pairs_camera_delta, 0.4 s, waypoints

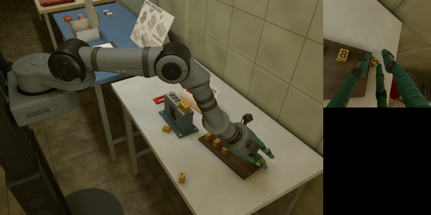R 376 190 943, 71 50 50, 70 -60 -39, 36. Base. Camera 1601, -3 -78 -63

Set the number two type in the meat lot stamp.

position x=-1 y=-1 z=+0 rotation rx=+0.3 ry=-0.6 rz=+0.1 grip=-10 | base forward=+0 left=-1 turn_left=+0.0
